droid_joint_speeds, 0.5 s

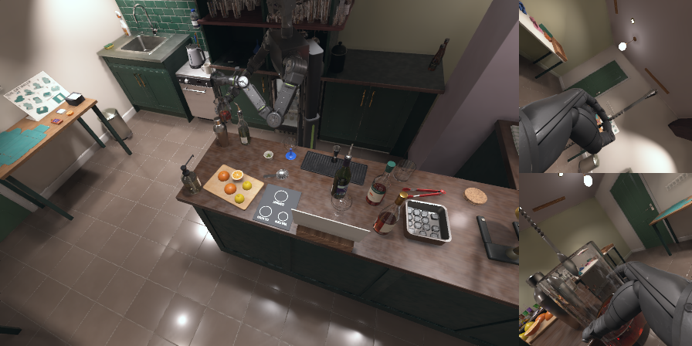R joints 24 36 -54 95 -17 2 140, 522 -17 109, 10 98 -18, 100 -9 3, 81, tips 12 -9 103, 17 91 103, 2 90 106, -12 89 103, -23 88 85. L joints 28 19 -42 126 -16 -44 142, 523 -24 384, 43 -87 23, -90 -44 4, 0, tips 15 -33 90, 16 -46 91, 5 -38 54, -9 -36 48, -19 -35 43. Torso joints 924. Base. Camera 537 1416 1141, -8 -61 -79, -96 26 -10

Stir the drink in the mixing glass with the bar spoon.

[0.00, 0.00, 0.00, 0.00, 0.00, 0.00, 0.00, 0.11, 0.000, 0.000, 0.000, 0.000, 0.000, 0.000, 0.000, 0.000, 0.000, 0.000, 0.000, 0.000, 0.000, 0.000, 0.000, -0.21, -0.15, 0.02, -0.29, -0.31, 0.35, 0.09, 0.99, 0.000, 0.000, 0.000, 0.000, 0.000, 0.000, 0.000, 0.000, 0.000, 0.000, 0.000, 0.000, 0.000, 0.000, 0.000, 0.000, 0.000, 0.000, 0.000]
